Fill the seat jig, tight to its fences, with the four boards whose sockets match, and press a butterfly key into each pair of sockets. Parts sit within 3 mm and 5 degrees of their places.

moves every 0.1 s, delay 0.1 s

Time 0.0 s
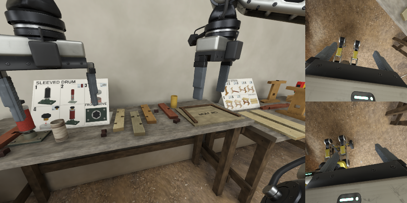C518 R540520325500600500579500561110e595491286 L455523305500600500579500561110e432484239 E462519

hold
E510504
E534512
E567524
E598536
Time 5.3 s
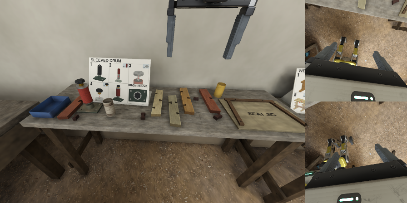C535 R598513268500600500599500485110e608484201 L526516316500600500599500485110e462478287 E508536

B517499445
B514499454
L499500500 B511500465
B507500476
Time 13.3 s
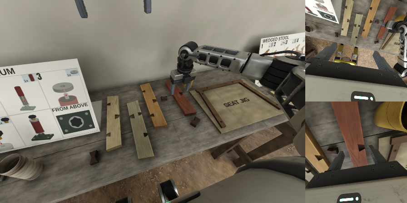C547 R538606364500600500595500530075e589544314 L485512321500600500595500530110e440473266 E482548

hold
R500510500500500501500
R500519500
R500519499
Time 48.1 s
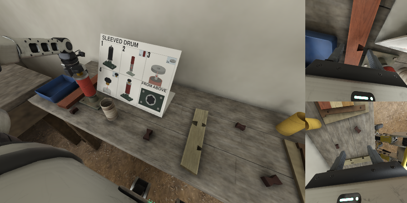C547 R593554271500600500457500410066e627527214 L404606380500600500590500457070e401528312 E524548

L497509502500499499500
L499514502
L500515501
L500512500
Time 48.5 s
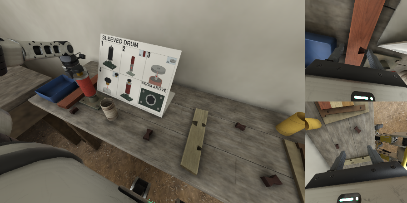C547 R593554271500600500457500410066e627527214 L404611380501600499591499457070e403530313 E524548

L500508500
L500504499
hold
L500500500
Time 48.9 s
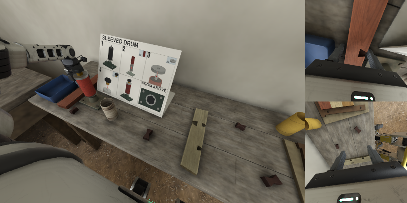C547 R593554271500600500457500410066e627527214 L404613380501600499590499457070e403531314 E524548

L500500501501500500460
L500500500501500500460
L500500500500500500460
L500500500499500500490
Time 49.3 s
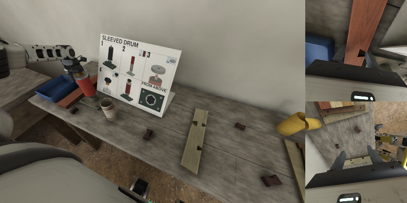C547 R593554271500600500457500410066e627527214 L404613380500600500590500457057e403531313 E524548

L500500500500500500490
L500500500500500500490
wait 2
L500485500
L500469499
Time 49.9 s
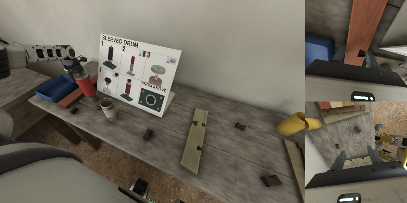C547 R593554271500600500457500410066e627527214 L404613380500600500590500457057e402530313 E524548

L499456496
L496449491e484484483
L494447488e484484482
L493448486e485491483
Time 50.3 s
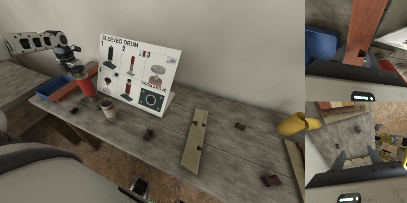C547 R593554271500600500457500410066e627527214 L403593378500600500590500457057e396524306 E524548

L493449484
L493449484
L493448484499500501500
L494449484499501501500
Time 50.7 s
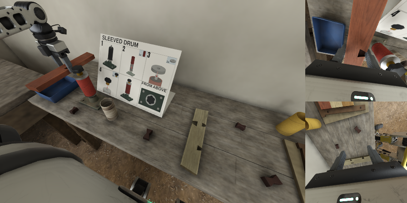C547 R593554271500600500457500410066e627527214 L399571371500600500590500457057e391523299 E524548

L496454484499503500500
L500461485499505500500
L507476486500509500500
L515489486500515500500
